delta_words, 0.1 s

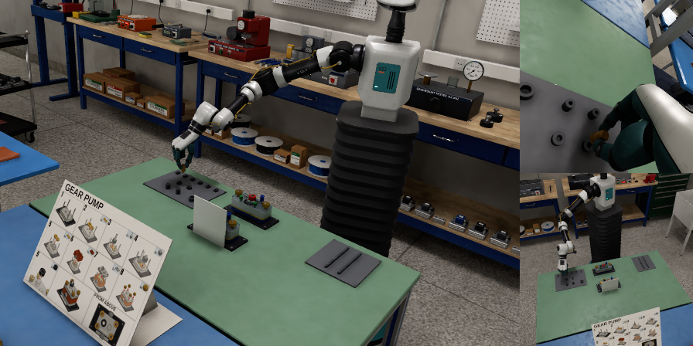R -222 814 1739, 0 100 0, -80 0 -60, 2, tips 15 34 124, 16 58 125, 7 45 63, -10 43 56, -22 42 51. Base. Camera 905, 4 43 90, 100 -9 0

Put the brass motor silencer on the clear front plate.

R right 52 up 32 near 32 tipaway 0 close 2t501511497i501490497m500500500r500500500l501499500 B500500500
